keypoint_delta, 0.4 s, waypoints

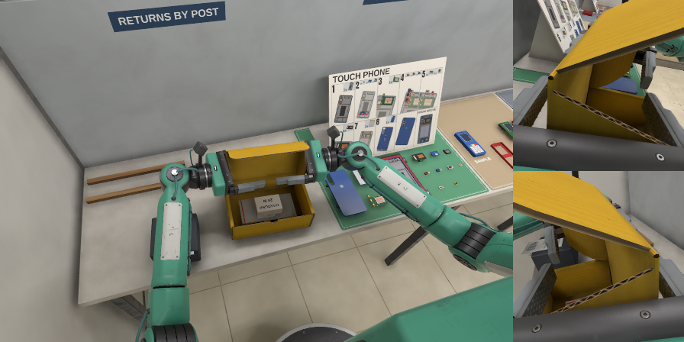R 84 653 503, -99 12 -7, -7 0 100, 96. L 18 657 492, 95 12 30, 30 0 -95, 99. Base. Camera 1642, 3 81 59, 100 -4 0

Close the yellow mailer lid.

R498499499500500506501501494 L503500499498499507501499496 B500500500
